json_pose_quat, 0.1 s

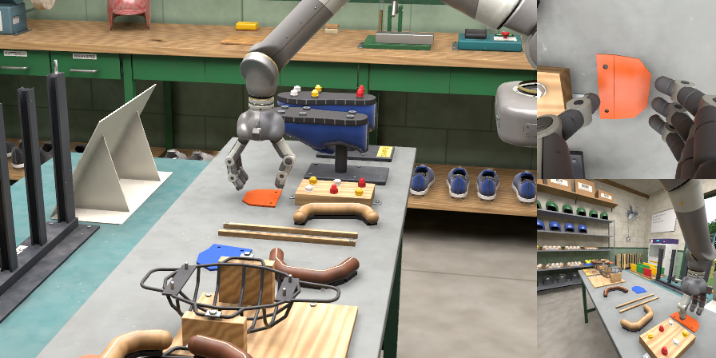R 706 -1 51, 2 0 -100, 100 4 2, 70, tips 0 -48 176, 30 45 178, 0 45 178, -30 45 178. Base. Camera 272 2006 746, 19 -93 -32, -98 -20 0
{"arm": {"position": [0.706, -0.001, 0.051], "rotation": [0.006, 0.693, 0.721, 0.007], "gripper": 0.070, "thumb": [0.000, -0.048, 0.176], "index": [0.030, 0.045, 0.178], "middle": [0.000, 0.045, 0.178], "ring": [-0.030, 0.045, 0.178]}, "base": [0.000, 0.000, 0.000]}

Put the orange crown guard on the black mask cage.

{"arm": {"position": [0.705, -0.002, 0.033], "rotation": [0.007, 0.693, 0.721, 0.008], "gripper": 0.071}}
